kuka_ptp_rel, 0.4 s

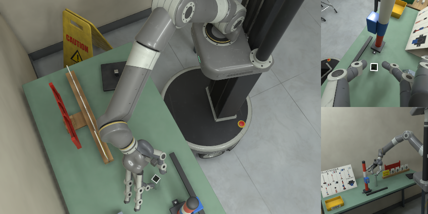R joints -28 43 17 87 15 66 -38, 430 523 181, -40 47 -79, 76 65 1, 41, tips 0 -33 176, 30 123 159, 0 31 178, -30 123 159. Torso joints 761. Base. Camera 483 737 1310, -10 -39 -92, -98 20 2

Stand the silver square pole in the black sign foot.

PTP_REL {A1 0.46, A2 1.49, A3 0.06, A4 0.56, A5 0.92, A6 -2.03, A7 -0.61}
GRIP(40.8)
